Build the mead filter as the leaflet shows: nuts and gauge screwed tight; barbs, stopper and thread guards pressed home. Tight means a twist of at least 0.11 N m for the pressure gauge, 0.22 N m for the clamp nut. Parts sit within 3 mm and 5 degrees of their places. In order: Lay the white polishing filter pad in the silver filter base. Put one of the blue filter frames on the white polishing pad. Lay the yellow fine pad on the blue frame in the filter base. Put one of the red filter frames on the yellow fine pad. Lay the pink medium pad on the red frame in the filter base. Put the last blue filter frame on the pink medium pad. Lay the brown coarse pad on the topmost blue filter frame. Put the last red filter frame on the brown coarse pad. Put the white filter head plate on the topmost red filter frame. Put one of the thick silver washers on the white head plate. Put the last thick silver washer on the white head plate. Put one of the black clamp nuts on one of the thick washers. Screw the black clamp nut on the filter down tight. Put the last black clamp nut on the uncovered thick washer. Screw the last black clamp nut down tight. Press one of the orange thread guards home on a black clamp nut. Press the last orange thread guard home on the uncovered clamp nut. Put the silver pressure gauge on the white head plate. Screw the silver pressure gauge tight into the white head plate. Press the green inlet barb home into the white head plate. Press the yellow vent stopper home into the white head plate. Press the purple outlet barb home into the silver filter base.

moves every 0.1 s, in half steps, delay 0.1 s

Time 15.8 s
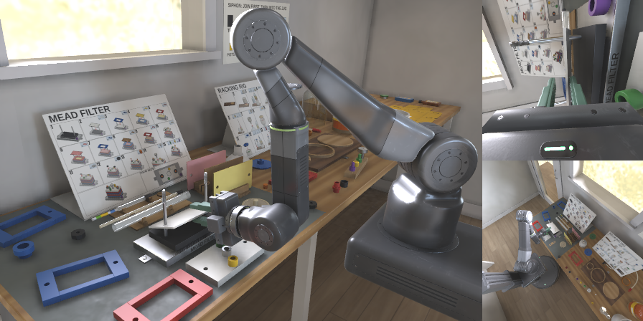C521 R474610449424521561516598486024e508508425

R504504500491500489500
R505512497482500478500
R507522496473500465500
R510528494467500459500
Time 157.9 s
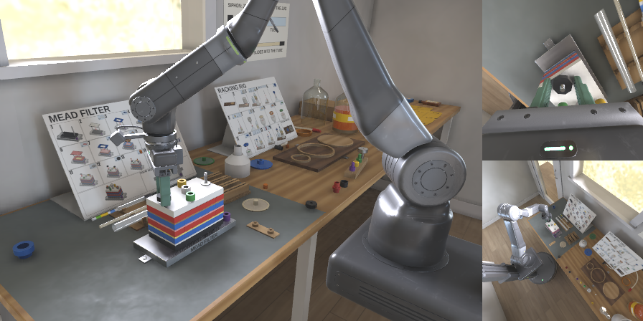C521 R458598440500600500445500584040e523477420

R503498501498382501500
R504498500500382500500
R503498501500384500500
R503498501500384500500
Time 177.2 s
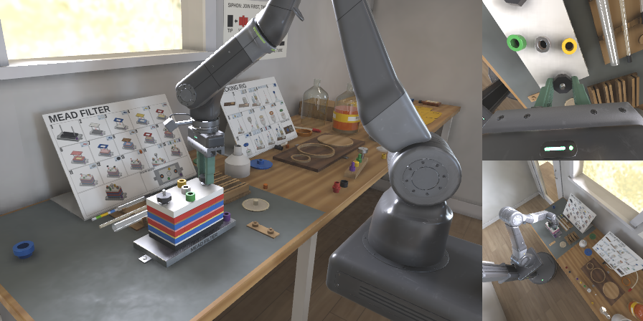C521 R480597467500600500468500595031e534472433

R502500499500570500509
R502500499500528500500
hold
R502498499500492500500
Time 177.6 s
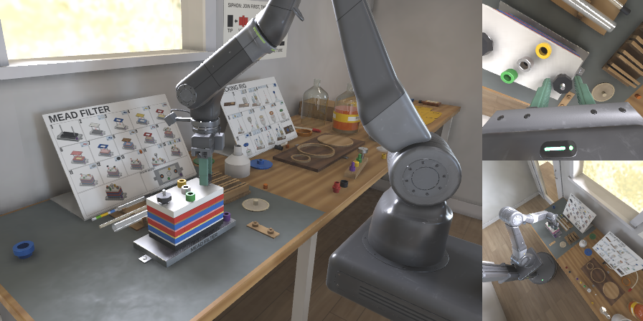C521 R480597467500600500511500599041e534472433

R502498499500452500500
R502498499500410500500
R503498501500388500500
R503498501500384500500
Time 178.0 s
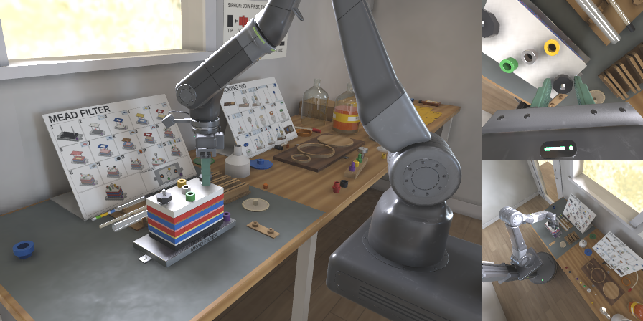C521 R480597467500600500467500594040e534472433

R503498501500384500500
R502498499498386501500
R502498499498386501500
R502500499501384502500
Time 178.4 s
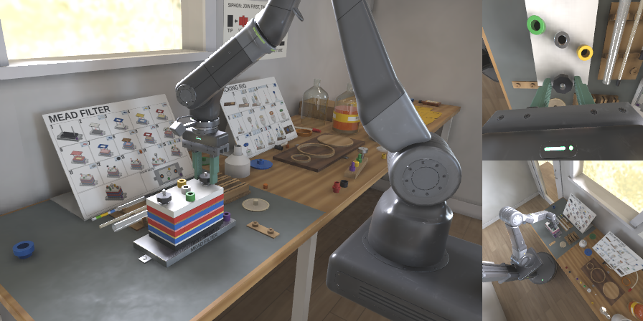C521 R480597467500600500408501538040e534472433

R502500499501384502500
R502498499500384500500
R503498501500386500500
R503498501500386500500
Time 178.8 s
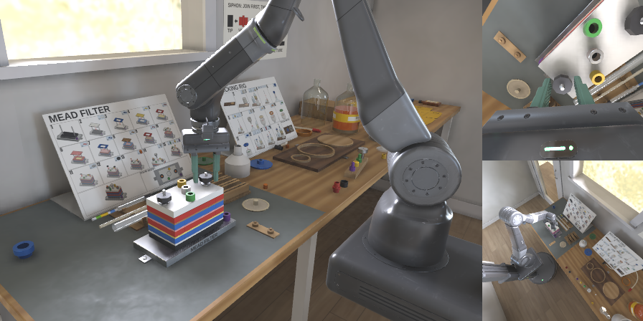C521 R480597467500600500410500456040e534472433

R502498499500384500500
R502498499500384500500
R502500499500384500500
R502500499500384500500
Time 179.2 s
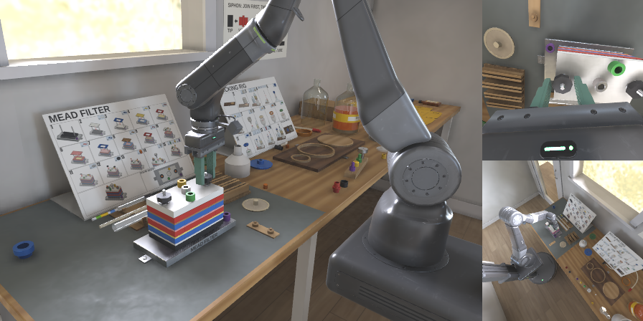C521 R480597467500600500484500401040e534472433

R502498499500386500500
R502498499500386500500
R503498501500384500500
R503498501501384502500
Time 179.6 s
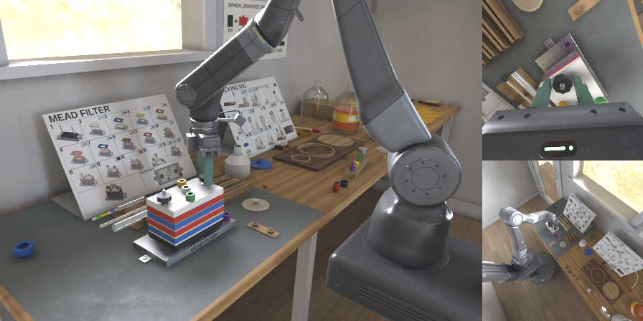C521 R480597467500600500554500416040e534472433

R502498499501384502500
R502498499500384500500
R502500499500386500500
R503500501500386500500
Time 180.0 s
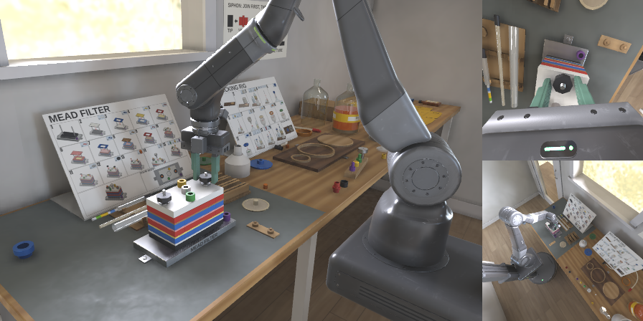C521 R480597467500600500599500486040e534472433

R504498500500384500500
R503498498500392500478
R502498499500432500500
R502498499500474500500
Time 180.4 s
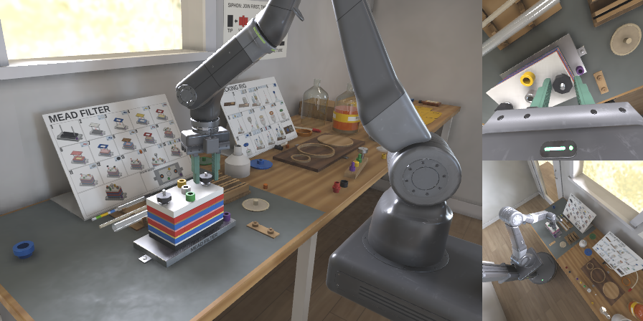C521 R480597467500600500580500560040e534472433

hold
hold
hold
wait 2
R502498499501548502500
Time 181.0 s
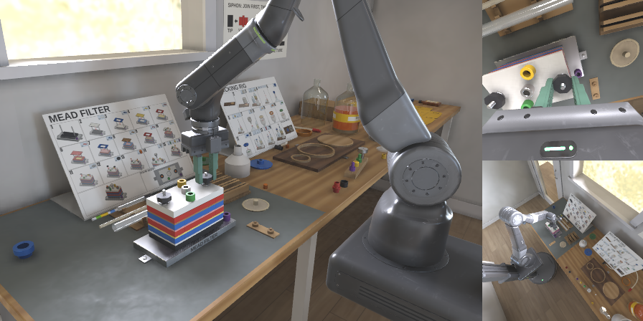C521 R480597467500600500577500564030e534472433

R500498500501594502500
R502498499500614500500
R502498499500614500500
R502498499500616500500
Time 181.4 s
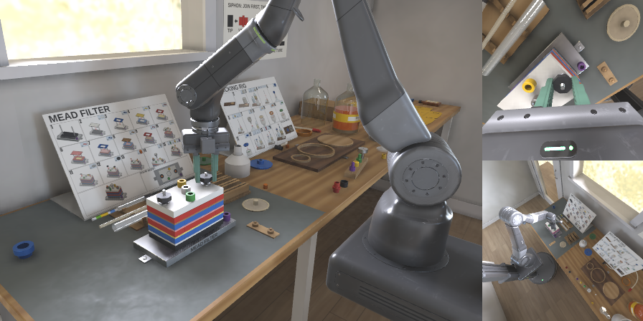C521 R480597467500600500600500504030e534472433

R502498499500616500500
R503498501500616500500
R503498501500614500500
R503498501500616500500
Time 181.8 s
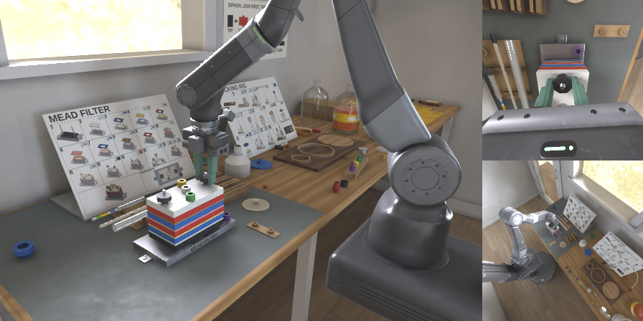C521 R480597467500600500569500428030e534472433

R503498501502616499500
R503498501500616500500
R503498501500616500500
R502498499502614499500
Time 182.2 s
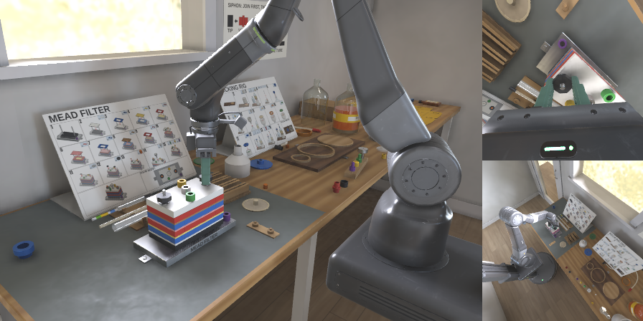C521 R480597467500600500492500400030e534472433

R502498499500614500500
R503498498500616500500
R503498498500616500500
R503498498499616498500
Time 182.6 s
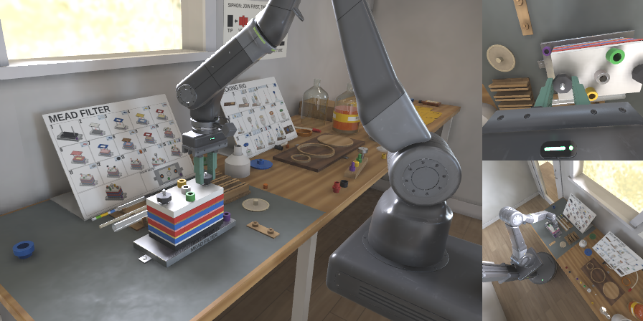C521 R480597467500600500420500440030e534472433

R503498498499616498500
R503498498499616498500
R503498498499616498500
R502498499499616498500
